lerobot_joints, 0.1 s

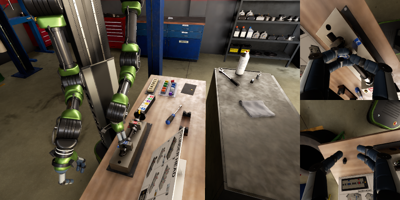R joints 24 -3 99 -27 -66 -135, 441 -431 942, 0 1 -100, -43 90 0, 35, tips 0 -27 146, 12 25 147, -12 25 147. L joints -48 28 55 17 -108 36, 414 -177 921, 18 -4 -98, -96 23 -18, 0, tips 0 8 127, 12 -10 132, -12 2 126. Torso joints 804. Base. Camera 907 -402 1599, -59 52 -62, 68 73 -2
{"right_j1.pos": 24.0, "right_j2.pos": -3.1, "right_j3.pos": 98.8, "right_j4.pos": -27.1, "right_j5.pos": -66.0, "right_j6.pos": -134.6, "right_grip.pos": 27, "right_thumb_x.pos": 0.0, "right_thumb_y.pos": -26.6, "right_thumb_z.pos": 145.6, "right_index_x.pos": 11.5, "right_index_y.pos": 25.1, "right_index_z.pos": 146.7, "right_middle_x.pos": -11.5, "right_middle_y.pos": 25.0, "right_middle_z.pos": 146.7, "left_j1.pos": -48.2, "left_j2.pos": 27.7, "left_j3.pos": 55.4, "left_j4.pos": 16.9, "left_j5.pos": -107.5, "left_j6.pos": 36.1, "left_grip.pos": 0, "left_thumb_x.pos": 0.0, "left_thumb_y.pos": 7.5, "left_thumb_z.pos": 126.8, "left_index_x.pos": 11.5, "left_index_y.pos": -9.9, "left_index_z.pos": 132.3, "left_middle_x.pos": -11.5, "left_middle_y.pos": 2.3, "left_middle_z.pos": 125.9, "t1.pos": 804.0, "forward.pos": 0.0, "left.pos": 0.0, "turn_left.pos": 0.0}

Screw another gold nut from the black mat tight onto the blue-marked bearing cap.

{"right_j1.pos": 24.1, "right_j2.pos": -3.0, "right_j3.pos": 98.6, "right_j4.pos": -27.0, "right_j5.pos": -66.0, "right_j6.pos": -134.7, "right_grip.pos": 28, "right_thumb_x.pos": 0.0, "right_thumb_y.pos": -27.1, "right_thumb_z.pos": 145.8, "right_index_x.pos": 11.5, "right_index_y.pos": 25.2, "right_index_z.pos": 146.6, "right_middle_x.pos": -11.5, "right_middle_y.pos": 25.1, "right_middle_z.pos": 146.6, "left_j1.pos": -50.1, "left_j2.pos": 30.9, "left_j3.pos": 50.0, "left_j4.pos": -0.8, "left_j5.pos": -111.1, "left_j6.pos": -1.2, "left_grip.pos": 0, "left_thumb_x.pos": 0.0, "left_thumb_y.pos": -9.0, "left_thumb_z.pos": 114.5, "left_index_x.pos": 11.5, "left_index_y.pos": 10.9, "left_index_z.pos": 118.4, "left_middle_x.pos": -11.5, "left_middle_y.pos": 8.1, "left_middle_z.pos": 121.2, "t1.pos": 803.7, "forward.pos": 0.0, "left.pos": 0.1, "turn_left.pos": 0.0}
